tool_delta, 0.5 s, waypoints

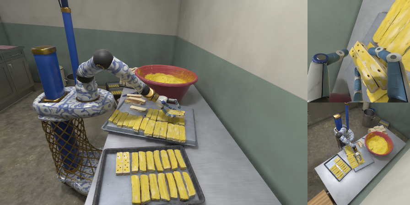R 183 515 860, 87 48 -14, -46 88 12, 58, tips 0 -37 145, 34 15 146, -34 16 146. Base. Camera 1489, 3 47 88, 100 -7 0

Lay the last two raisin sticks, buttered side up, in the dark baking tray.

R699515459494538521485t500500500i491499498m510498498 B500500500
